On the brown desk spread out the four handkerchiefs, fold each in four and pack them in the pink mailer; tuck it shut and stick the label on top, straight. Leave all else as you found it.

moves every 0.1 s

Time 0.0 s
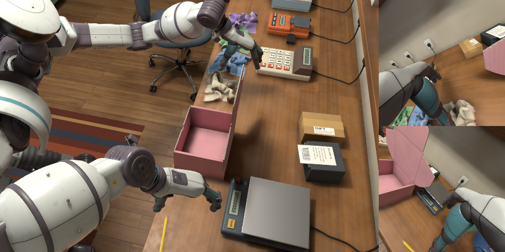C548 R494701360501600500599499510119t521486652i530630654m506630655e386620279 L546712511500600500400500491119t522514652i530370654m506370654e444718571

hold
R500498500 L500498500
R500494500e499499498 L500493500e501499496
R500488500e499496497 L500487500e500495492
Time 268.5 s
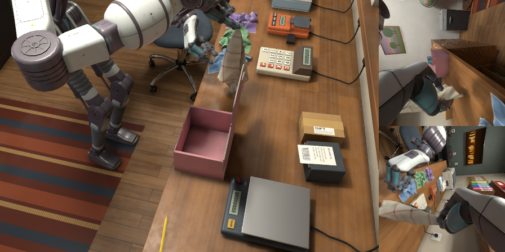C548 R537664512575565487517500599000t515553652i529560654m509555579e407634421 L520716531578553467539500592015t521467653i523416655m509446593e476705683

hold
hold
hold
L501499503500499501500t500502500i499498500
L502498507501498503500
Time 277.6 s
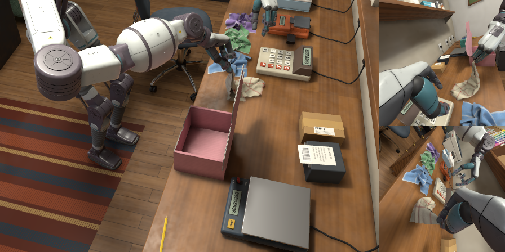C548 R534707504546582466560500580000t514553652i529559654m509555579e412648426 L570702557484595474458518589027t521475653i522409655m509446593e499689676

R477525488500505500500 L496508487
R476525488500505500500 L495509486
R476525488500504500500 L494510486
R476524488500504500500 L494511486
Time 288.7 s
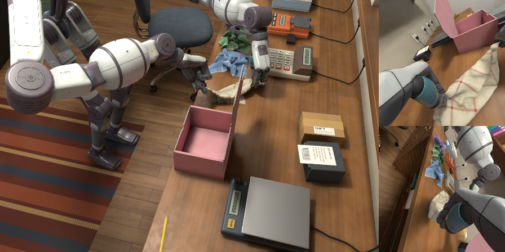C548 R513723497540583461570500571000t514553652i529559654m509555579e390658423 L565733513500600499477501597000t522452654i525433656m509444578e505696636

R508479516502500502500 L503483505
R508478514 L502486504
R507480513501500501500e517492501 L501490504501501500500
R505485510 L501493503
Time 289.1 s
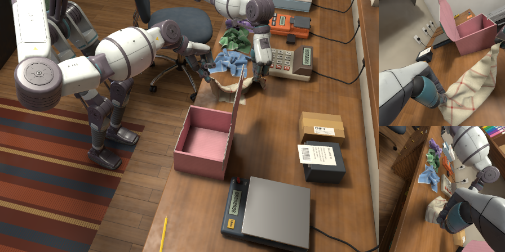C548 R516714503538584462570500571000t514553652i529559654m509555579e397656424 L566727515500600500478500597000t522452654i525433656m509444578e507694637

R503491507501500501500 L501496502500500500500
R501496504
hold
hold
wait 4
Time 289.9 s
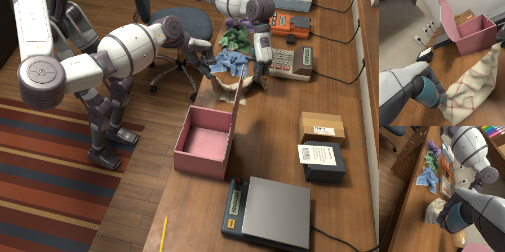C548 R517713504538585463570500571000t514553652i529559654m509555579e399654424 L566727515500600500477500597000t522452654i525433656m509444578e507693638

R501497502 L501498501
R502493505 L501495501
R503485511499500499500 L502490503500500501500
R504479516499499499500 L503486505499500503500
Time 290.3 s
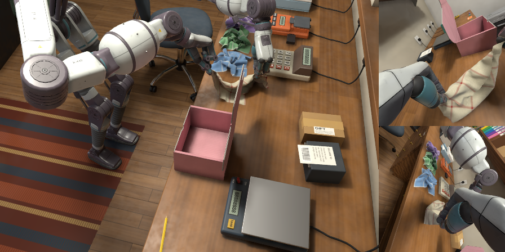C548 R518708507538584462570500572000t514553652i529559654m509555579e401654424 L566724516499600500477500597000t522452654i525433656m509444578e508693638

R505474520499499498500 L504482506499500503500
R506472523498499498500 L504481506499500504500
R506471525 L503480506499500504500
R507470525499499499500e528490508 L504480506499500503500
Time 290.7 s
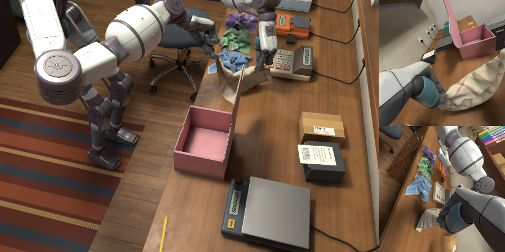C548 R520696517541583461569500573000t514553652i529559654m509555579e410653427 L568716519494600498477500597000t522452654i525433656m509444578e510690639

R506471525499499499500e528489509 L504480507500500503500
R506470525e529490510 L504479506
R505471526e529491512 L504480506
R505472526e529490513 L504481506
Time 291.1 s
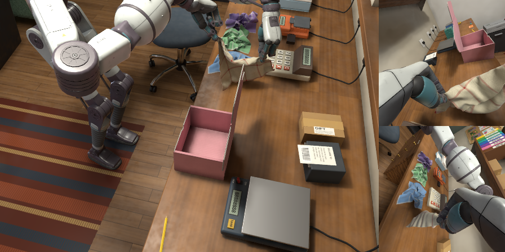C548 R523684527542582461568500573000t514553652i529559654m509555579e423648431 L570707521492600498477500597000t522452654i525433656m509444578e513686639

R505474524e527490513 L505481506
R503479521e524492512 L503486506
R502485515 L502490504
R501491509 L502493502
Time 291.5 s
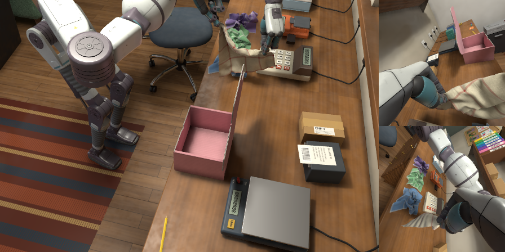C548 R524676535542582461568500573000t514553652i529559654m509555579e432645435 L571702523492600498477500597000t522452654i525433656m509444578e514683640

R501496504
hold
hold
hold
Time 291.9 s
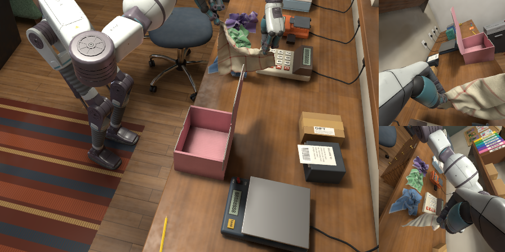C548 R524675536542582461568500573000t514553652i529559654m509555579e434644436 L571701523492600498477500597000t522452654i525433656m509444578e515683640

hold
hold
hold
hold
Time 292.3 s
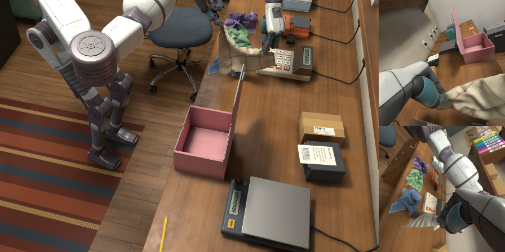C548 R524675536542582461568500573000t514553652i529559654m509555579e434644436 L571701523492600498477500597000t522452654i525433656m509444578e515683640

hold
hold
hold
hold
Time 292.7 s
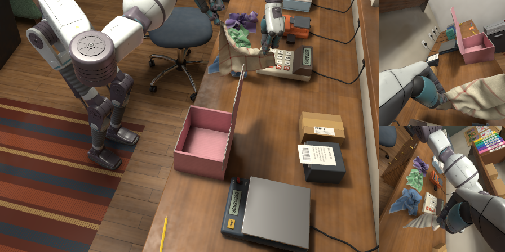C548 R524675536542582461568500573000t514553652i529559654m509555579e434644436 L571701523492600498477500597000t522452654i525433656m509444578e515683640

hold
hold
hold
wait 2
R499501503 L498503503
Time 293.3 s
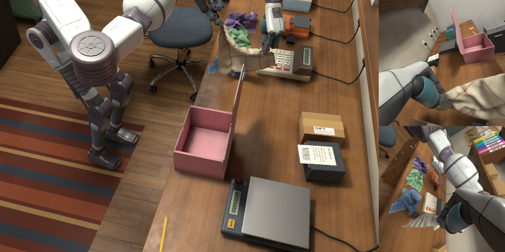C548 R524675536542582461568500573000t514553652i529559654m509555579e434644436 L571701523492600498477500597000t522452654i525433656m509444578e515683640

R497503505 L496507505
R493507509 L492515509
R490510511500500499500 L489521510499500500500
R488515511 L487526510
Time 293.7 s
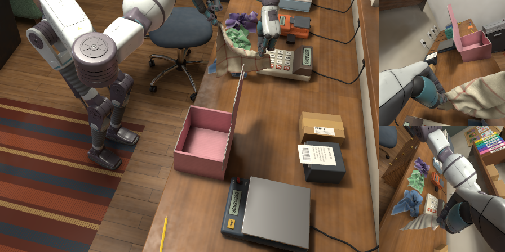C548 R522678539542582461568500573000t514553652i529559654m509555579e435647437 L568707527492600498477500597000t522452654i525433656m509444578e512686645

R488519508 L488528508
R490523502499500500500 L491529503
R492525497e490511497 L494529498
R493527489e482509492 L495527491
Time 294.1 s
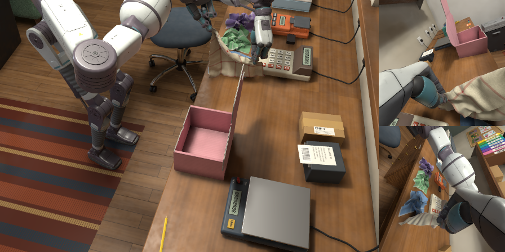C548 R517687541542581460568500573000t514553652i529559654m509555579e432653438 L564719528492600498477500597000t522452654i525433656m509444578e507692648

R493528482e475510488 L495524487
R493529478 L495520485
R494526477 L496517486
R494524477 L498513487
